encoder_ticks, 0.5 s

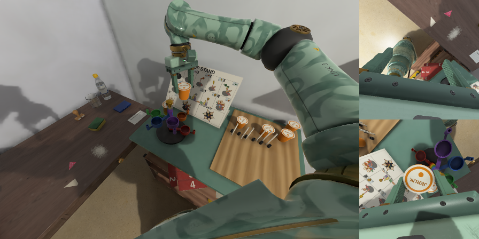R joints 106 31 -91 78 150 -130 82, 514 -196 300, -15 -5 -99, -22 97 -1, 60. L joints 112 78 -83 116 -130 141 -131, 361 386 347, 0 0 -100, 89 -45 0, 110. Torso joints 382. Base. Camera 125 -28 576, 62 -24 -75, -36 -93 0
3249,2399,1008,2934,3752,566,2986,60,3326,2939,1101,3373,566,3649,561,110,382,0,0,2048

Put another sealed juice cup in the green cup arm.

3248,2115,979,2541,3758,589,3017,57,3326,2939,1102,3373,567,3649,562,110,382,0,0,2048
